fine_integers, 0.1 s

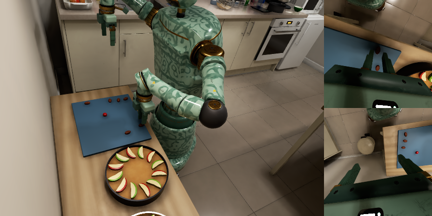R 407 -164 271, 0 0 -100, 0 100 0, 110. L 392 221 56, -1 1 -100, 0 100 1, 25. Base. Camera 730 792 704, -46 -60 -65, -85 50 14
40667,-16376,27119,1,-31401,11,11000,39222,22055,5633,77,-31339,-179,2512,0,0,0

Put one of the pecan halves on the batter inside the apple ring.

40668,-16372,27120,-1,-31406,4,11000,39210,22047,5213,135,-31318,-42,2512,4,-2,0
